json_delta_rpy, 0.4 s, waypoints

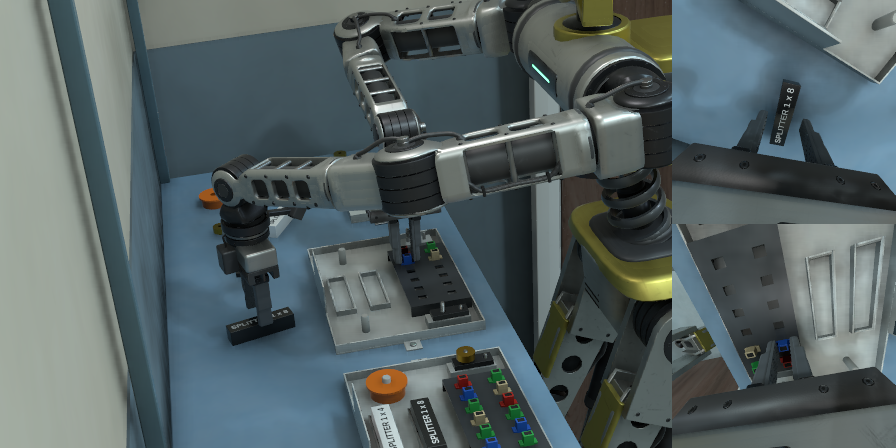R 306 -96 39, 0 0 -100, 100 0 0, 18. L 550 3 44, 0 0 -100, -23 97 0, 46. Base. Camera 579 1427 897, -10 -88 -46, -98 16 -10

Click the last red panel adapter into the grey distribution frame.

{"right": {"position": {"x": -8.0, "y": -49.4, "z": 40.0}, "rotation": {"roll": -0.3, "pitch": 0.0, "yaw": -0.1}}, "left": {"position": {"x": -0.1, "y": 0.3, "z": -0.8}}, "base": {"forward": 0.4, "left": -0.1, "turn_left": 0.0}}
